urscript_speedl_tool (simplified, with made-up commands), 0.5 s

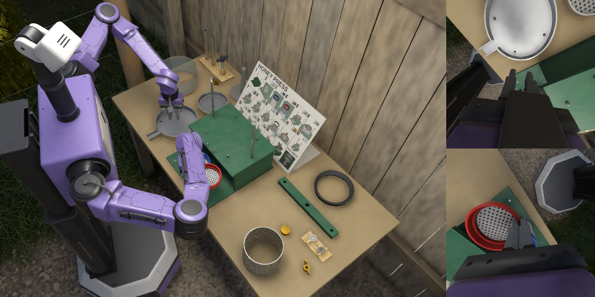R -129 1243 780, 0 100 -1, -98 0 -19, 4. L -226 1234 1086, 0 100 0, 100 0 -9, 22. Base. Camera 1394, -1 80 59, 100 1 0

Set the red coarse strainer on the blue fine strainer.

right: speedl(in_tool([-0.143, 0.032, 0.017, 0.00, 0.00, -0.25]), a=5)
right: rq_move(255)
left: speedl(in_tool([0.103, -0.160, 0.121, 0.00, -0.01, -0.34]), a=5)
left: rq_move(194)
set_base([0.000, 0.000, 0.000])
